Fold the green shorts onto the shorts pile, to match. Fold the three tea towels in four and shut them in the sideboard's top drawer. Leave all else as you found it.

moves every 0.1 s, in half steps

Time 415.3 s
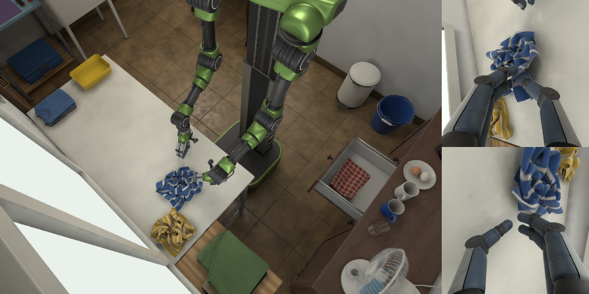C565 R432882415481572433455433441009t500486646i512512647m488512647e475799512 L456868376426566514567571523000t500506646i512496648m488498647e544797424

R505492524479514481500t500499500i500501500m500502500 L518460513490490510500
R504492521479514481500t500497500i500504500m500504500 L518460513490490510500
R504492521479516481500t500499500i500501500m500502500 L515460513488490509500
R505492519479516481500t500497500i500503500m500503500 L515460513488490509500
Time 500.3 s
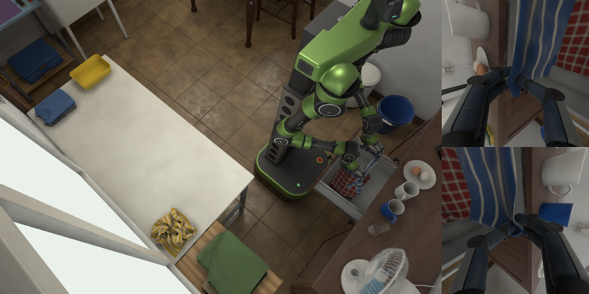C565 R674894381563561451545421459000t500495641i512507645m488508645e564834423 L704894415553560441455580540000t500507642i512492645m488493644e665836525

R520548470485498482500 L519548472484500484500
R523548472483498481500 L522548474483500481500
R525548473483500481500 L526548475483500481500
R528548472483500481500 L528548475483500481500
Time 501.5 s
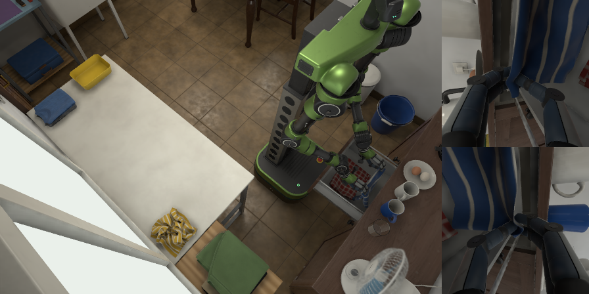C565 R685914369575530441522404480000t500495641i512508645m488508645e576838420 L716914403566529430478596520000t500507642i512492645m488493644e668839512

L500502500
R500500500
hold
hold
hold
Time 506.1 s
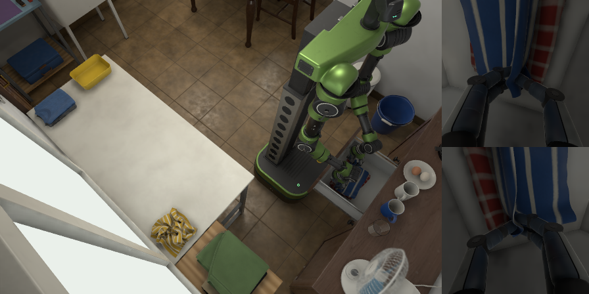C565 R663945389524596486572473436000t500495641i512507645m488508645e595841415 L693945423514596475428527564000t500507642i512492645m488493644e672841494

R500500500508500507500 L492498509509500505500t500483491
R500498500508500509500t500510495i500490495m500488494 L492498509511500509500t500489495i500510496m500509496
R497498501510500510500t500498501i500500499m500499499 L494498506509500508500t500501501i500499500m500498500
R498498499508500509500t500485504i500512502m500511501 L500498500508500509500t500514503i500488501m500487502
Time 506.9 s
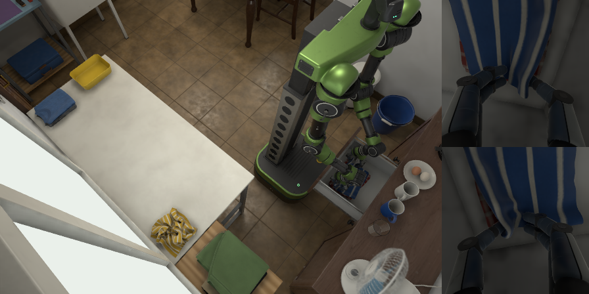C565 R663945388515599494574485435027t500477646i512521647m488521647e602840412 L692945424505599484426514566029t500524646i512478646m488478647e674840489

R504500498504500505500t500492500i500509500m500509500 Lt500507500i500492500m500492500
R504498498 L501498498503500502500
L501498498502500501500t500503500
hold
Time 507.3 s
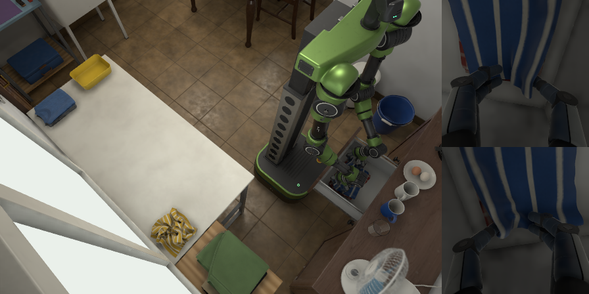C565 R664945388513599496574487434043t500469646i512530647m488530647e604840410 L693945424504599486426512566043t500531646i512471646m488470647e675840487

hold
hold
R495500501 L505500507
R490500501502500501500 L511502513
R485500498502500504500 L518502522501500503500
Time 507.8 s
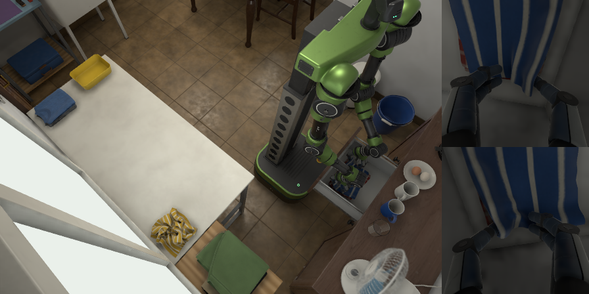C565 R663945388513599496574488434044t500469646i512530647m488530647e604840411 L694945425504599486426512566044t500531646i512470646m488470647e675840487

R479500493 L524500527
R473496482 L529496533501500503500
R470490476 L528488535
R476472477498500499500 L522472526499500497500
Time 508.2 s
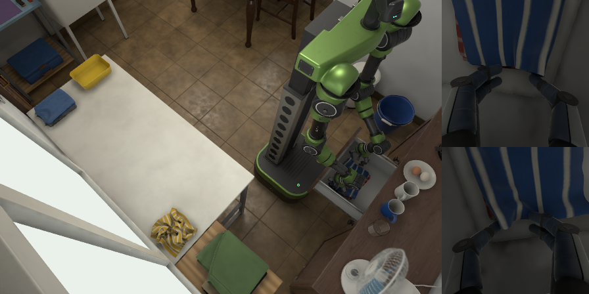C565 R659944385511599497575489434044t500469646i512530647m488530647e602840411 L699944430502599486426511566044t500531646i512470646m488470647e675840489

R485456487496500495500 L512458516496500495500
R494446494493500492500 L505446507493500492500
R498442499492500491500 L503442502492500491500
R503444499490500490500 L502442497491500488500
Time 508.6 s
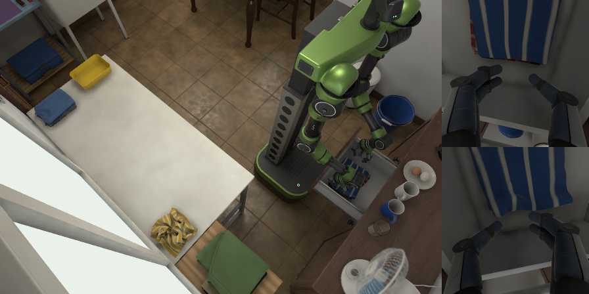C565 R658935384516599494574484435044t500469646i512530647m488530647e596841415 L700935431506598482426517565044t500531646i512470646m488470647e671841496

R504444500490500490500 L501444494491500488500
R508444498488500489500 L502446492488500489500
R510444499488500489500 L502444492488500489500
R510444499489500487500 L502444492488500489500
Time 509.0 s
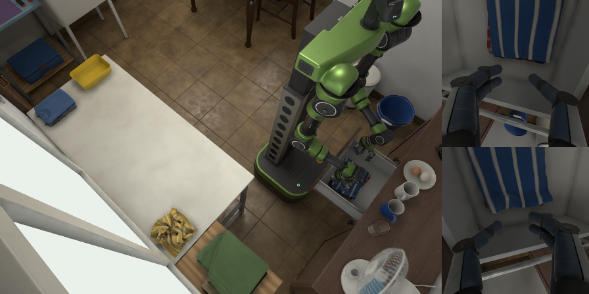C565 R659926383522597487573475436044t500469646i512530647m488530647e589840418 L701926429513596476428526564044t500531646i512470646m488470647e667840502

R510444499489500487500 L502444492489500487500
R510444499487500486500 L503444490487500486500
R508446498485500482500 L505446491485500482500
R509446496483500481500 L505446491483500481500
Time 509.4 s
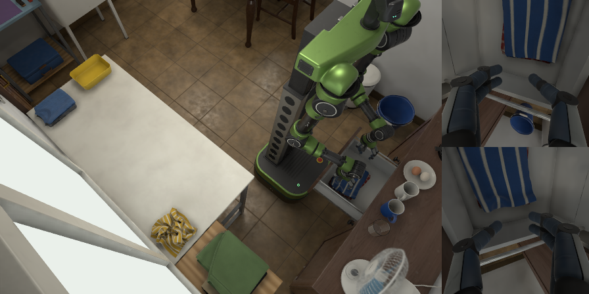C565 R661917382530593480570464438044t500469646i512530647m488530647e583839421 L702917428521593469430537562044t500531646i512470646m488470647e665839508

R509446496483500481500 L504446493483500481500
R509448496483500481500 L505448491483500481500
R508454498485500482500 L505454491484500484500
R506464497487500486500 L504462493487500486500
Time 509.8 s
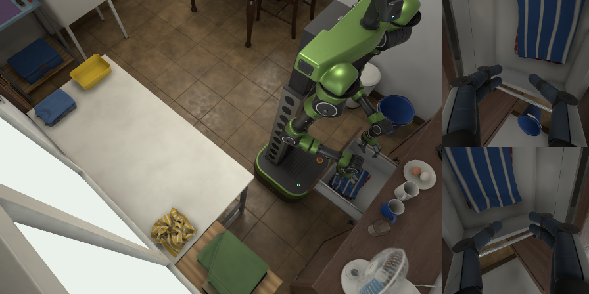C565 R663908381540587472565451442044t500469646i512530647m488530647e576838424 L703908426531587461435549558044t500531646i512470646m488470647e663838515

R506472497492500491500 L503472495492500491500
R503482499494500494500 L502482497494500494500
hold
hold
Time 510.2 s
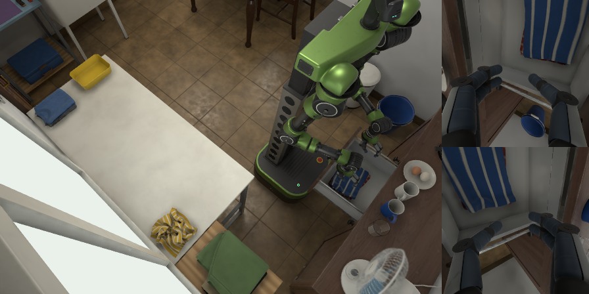C565 R664905381543585469564447444044t500469646i512530647m488530647e574837425 L703905425533584458436553556044t500531646i512470646m488470647e662837517

hold
R500500500
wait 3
R500492500e500494500 L497494501e500494500
R500482500e500482500 L497482501e500482500
R500466500e500466500 L499466502e500466500
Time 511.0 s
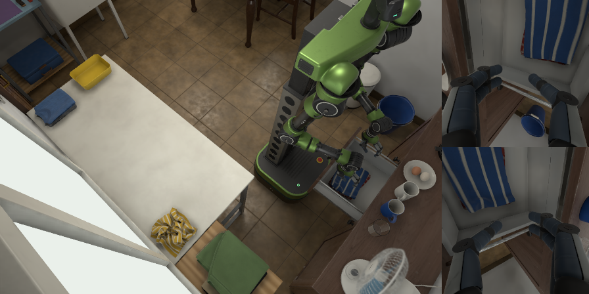C565 R664904381543585469564447444044t500469646i512530647m488530647e574836425 L703904425533584458437553556044t500531646i512470646m488470647e662837517

R499452502e500454500 L499452502e500454500
R499440502e499448502 L500440500e500448500
R499434502e499446502 L500434500e500446500
R499438502e499446502 L500438500e500446500
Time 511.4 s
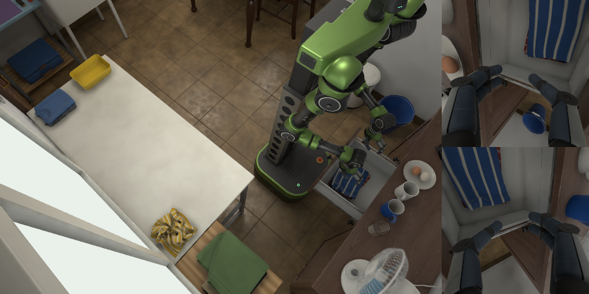C565 R664894381543585469564447444044t500469646i512530647m488530647e574828425 L703894425533584458437553556044t500531646i512470646m488470647e662829517

R499442502e500446500 L500442500e500446500
R499446502e500446500 L499444502e500446500
R500446500e500446500 L499444502e500446500
R498446499e500446500 L499444502e500446500
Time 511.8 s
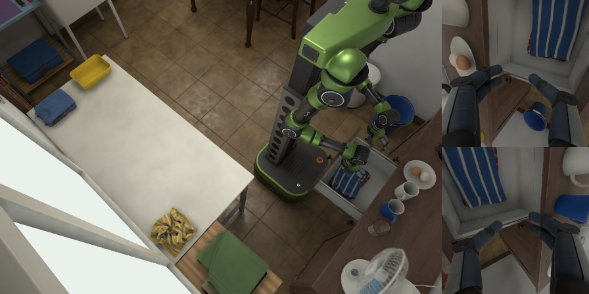C565 R664884381543585469564447444044t500469646i512530647m488530647e574819425 L703884425533584458436553556044t500531646i512470646m488470647e662819517

R498448499e500446500 L500448500e501446498
R499446502e500446500 L500446500e501446498
R499446502e500446500 L500448500e501446498
R499446502e500446500 L497446501e500446500
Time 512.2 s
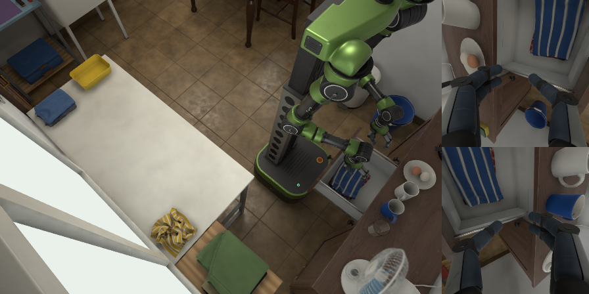C565 R664875381543585469564447444044t500469646i512530647m488530647e574810425 L703876425533584458436553556044t500531646i512470646m488470647e662810517

R499446502e500446500 L497446501e500446500
R499446502e500446500 L499446502e500446500
R499448502e500446500 L499448502e500446500
R500456500e502446501 L499456502e501446498
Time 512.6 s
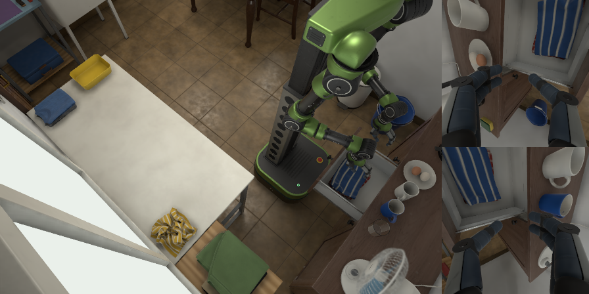C565 R664867381543585469564447444044t500469646i512530647m488530647e574801425 L703867425533584458436553556044t500531646i512470646m488470647e662801517

R500468500e503456499 L500470500e501456498
L500484500
hold
hold
hold
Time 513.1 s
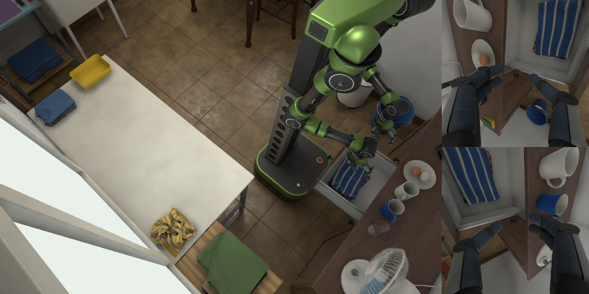C565 R664864381543585469564447444044t500469646i512530647m488530647e574796425 L703864425533584458436553556044t500531646i512470646m488470647e662796517

hold
B499498496
B498495489
B496492481
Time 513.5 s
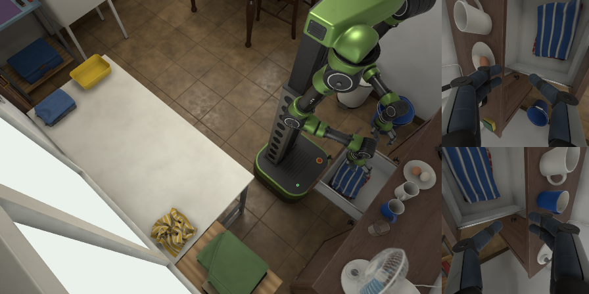C565 R661864380542585468563447443044t500469646i512530647m488530647e572796425 L701864423532584457438553557044t500531646i512470646m488470647e662796516

B494489474
B492486468
B491484462
B490481455
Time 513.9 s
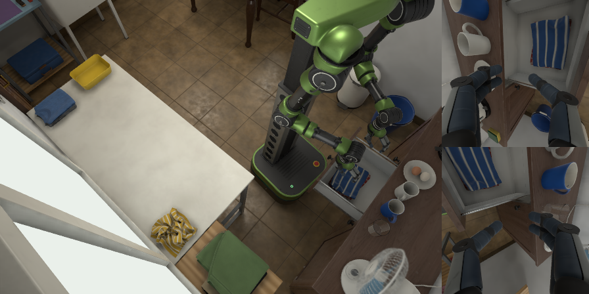C565 R645864374539585464556447436044t500469646i512530647m488530647e562796428 L689864413528584454444553564044t500531646i512470646m488470647e660796510

B489479449
R497500501 B487477444
L497498501 B485475439
B484472434
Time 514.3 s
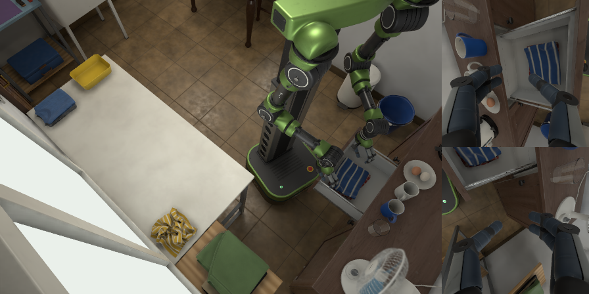C565 R617864367532585458544447427044t500469646i512530647m488530647e546796434 L667864398519584450456553572044t500531646i512470646m488470647e655796500

B484471429
B483470426
B481468423
B480467420
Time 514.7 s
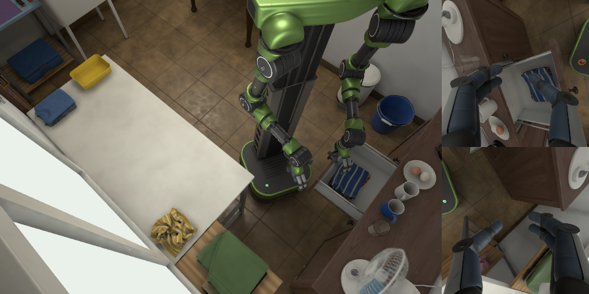C565 R578864366521585452527447419044t500469646i512530647m488530647e525796448 L635864385508584447473553581044t500531646i512470646m488470647e647796487

B480467418
B480466416
B480465415
B479465415
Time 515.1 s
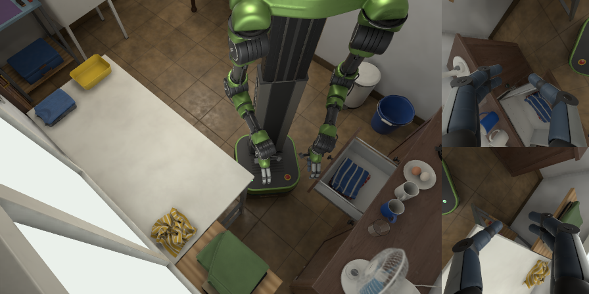C565 R537864376509585448506447415044t500469646i512530647m488530647e506796468 L596864380494584447495553585044t500531646i512470646m488470647e634796475

B479466416
B480466417
B480467418
B480467420
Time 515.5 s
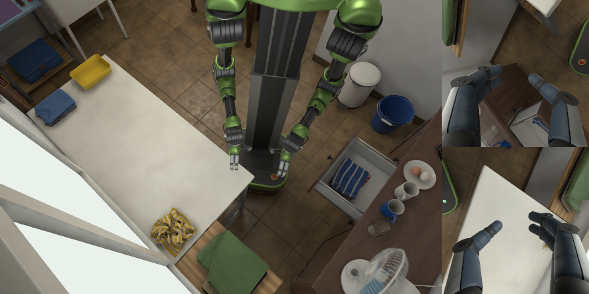C565 R500864395495585447484447416044t500469646i512530647m488530647e493796492 L558864384481584450516553583044t500531646i512470646m488470647e618796467

B481468422
B483469426
B484471430
B484473434
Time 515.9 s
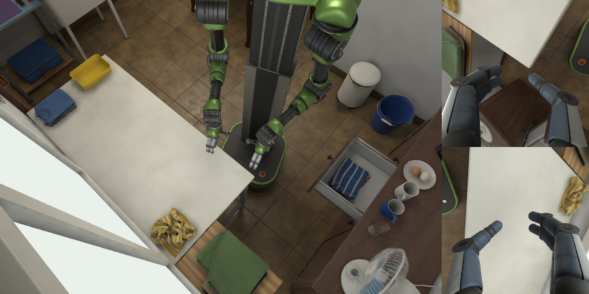C565 R472864419484585449466447422044t500469646i512530647m488530647e487796516 L527864396471584455534553578044t500531646i512470646m488470647e603796464

B485475438
B487477444
B489479449
B490481455
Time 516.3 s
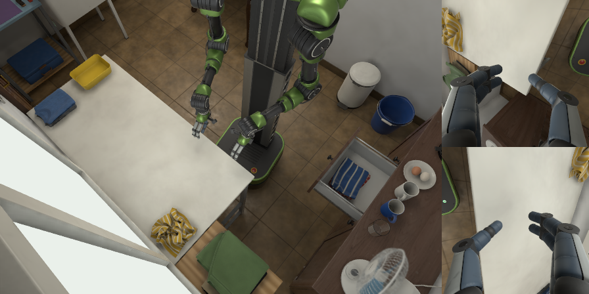C565 R456864441476585453454447429044t500469646i512530647m488530647e486796535 L505864409464584460546553571044t500531646i512470646m488470647e591796463

B491484461
B493487468
B494489475
B496492482
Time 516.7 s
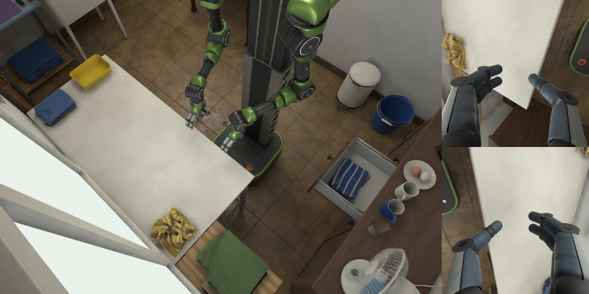C565 R448864454472585455448447433044t500469646i512530647m488530647e486796546 L495864418460584464552553567044t500531646i512470646m488470647e584796464

B498495488
hold
B507500498
B519500497
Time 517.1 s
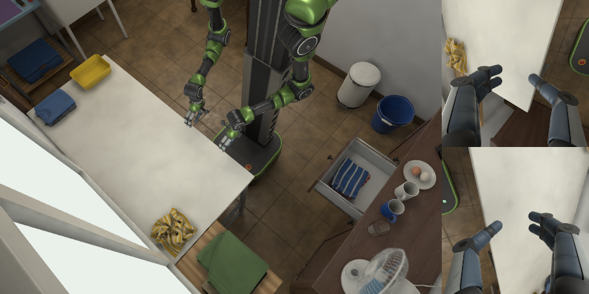C565 R446864456471585455447447434044t500469646i512530647m488530647e486796547 L492864418459584464553553566044t500531646i512470646m488470647e582796464

B533499494
B543498492
B551498491
B554498490
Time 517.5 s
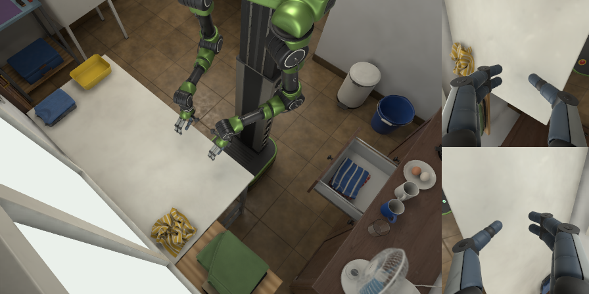C565 R431864443470585456445447435044t500469646i512530647m488530647e475796535 L476864404459584466555553565044t500531646i512470646m488470647e569796450

B552498490
B546498491
B538499493
B526499495
